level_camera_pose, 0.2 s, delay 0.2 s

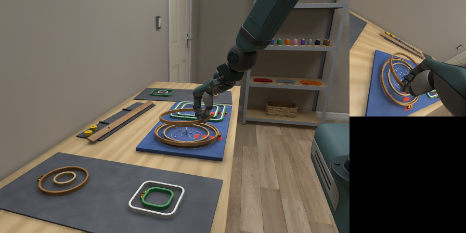R 87 285 780, -3 100 5, -59 -6 80, 0, tips 15 39 125, 21 53 126, 4 55 125. Base. Camera 400, 0 34 94, 100 0 0
R522571445497600505441494580000t500500500i500500500m500500500 B500500500

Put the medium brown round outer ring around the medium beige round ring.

R522582451497600504443495582000t502517494i499489496m500494497
